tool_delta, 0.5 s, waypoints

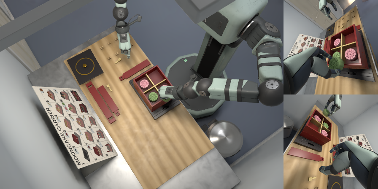R -102 1176 636, 0 100 0, 9 0 -100, 36, tips 12 6 104, 13 73 105, 5 36 62, -9 34 55. L 80 1182 404, 0 100 -1, 95 0 -30, 24, tips 13 -14 104, 13 -64 105, 5 -37 56, -8 -35 49. Base. Camera 1351, -3 94 33, 100 3 0

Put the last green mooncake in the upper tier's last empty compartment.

R500499500500500500501t500500500i500500500m500500500r500500500 L588430485500501501485t500495500i500505499m500500500r500500500 B500500500
